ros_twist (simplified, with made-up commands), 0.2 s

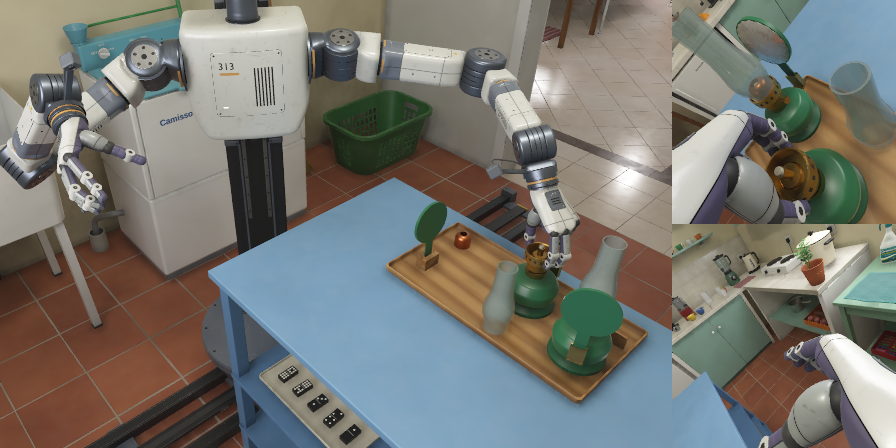R 566 -225 1200, 37 80 -47, 90 -44 -4, 96, tips 15 -12 123, 21 106 124, 4 106 125, -13 107 122, -28 104 102. L 584 558 957, 0 1 -100, -97 -23 0, 51, tips 16 -11 124, 24 -77 126, 6 -76 126, -10 -43 56, -22 -42 51. Base. Camera 1457 0 1729, -80 12 -59, 15 99 0

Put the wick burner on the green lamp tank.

right_twist: {linear: {x: 0.000, y: 0.000, z: 0.000}, angular: {x: 0.00, y: 0.00, z: 0.00}}
right_gripper: {position: 0.096}
right_thumb: {thumb_x: 0.000, thumb_y: 0.000, thumb_z: 0.000}
right_index: {index_x: 0.000, index_y: 0.000, index_z: 0.000}
right_middle: {middle_x: 0.000, middle_y: 0.000, middle_z: 0.000}
right_ring: {ring_x: 0.000, ring_y: 0.000, ring_z: 0.000}
right_little: {little_x: 0.000, little_y: 0.000, little_z: 0.000}
left_twist: {linear: {x: -0.005, y: -0.003, z: -0.005}, angular: {x: 0.03, y: 0.01, z: -1.46}}
left_gripper: {position: 0.036}
left_thumb: {thumb_x: 0.000, thumb_y: 0.000, thumb_z: 0.000}
left_index: {index_x: 0.000, index_y: 0.000, index_z: 0.000}
left_middle: {middle_x: 0.000, middle_y: 0.000, middle_z: 0.000}
left_ring: {ring_x: 0.000, ring_y: 0.000, ring_z: 0.000}
left_little: {little_x: 0.000, little_y: 0.000, little_z: 0.000}
cmd_vel: {linear: {x: 0.000, y: 0.000}, angular: {z: 0.00}}
